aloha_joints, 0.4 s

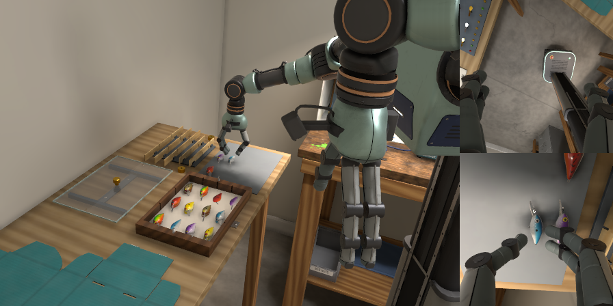R joints -9 55 63 62 -67 -3, 320 -639 43, 0 0 -100, 94 -35 -1, 23, tips 0 -21 145, 12 20 146, -12 20 147. L joints 11 117 140 -63 78 -46, 314 326 461, 0 0 -100, 0 -100 0, 126, tips 0 75 145, 12 -74 147, -12 -74 147. Torso joints 934. Base. Camera 504 750 763, -11 -88 -46, -99 9 7
[0.199, 2.041, 2.439, -1.106, 1.359, -0.802, 1.00, 0.000, 0.075, 0.145, 0.012, -0.074, 0.147, -0.012, -0.074, 0.147, -0.165, 0.967, 1.108, 1.087, -1.167, -0.060, 0.19, 0.000, -0.021, 0.145, 0.012, 0.020, 0.146, -0.012, 0.020, 0.147, 0.934, 0.000, 0.000, 0.000]

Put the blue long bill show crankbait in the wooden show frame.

[0.199, 2.039, 2.437, -1.107, 1.360, -0.802, 1.00, 0.000, 0.075, 0.145, 0.012, -0.074, 0.147, -0.012, -0.074, 0.147, -0.120, 0.907, 1.050, 1.030, -1.146, -0.083, 0.18, 0.000, -0.020, 0.145, 0.012, 0.019, 0.146, -0.012, 0.020, 0.147, 0.934, 0.000, 0.000, 0.000]
